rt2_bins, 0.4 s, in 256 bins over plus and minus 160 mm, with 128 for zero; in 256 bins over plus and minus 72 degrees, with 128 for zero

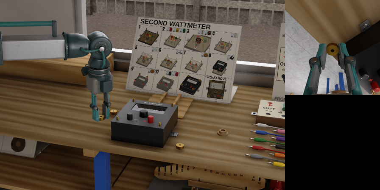R 719 384 77, 0 0 -100, 65 76 0, 23. Base. Camera 1167 -916 702, -22 90 -38, 97 24 1

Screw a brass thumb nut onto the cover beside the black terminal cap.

0 162 126 141 128 128 197 219 128 128 128
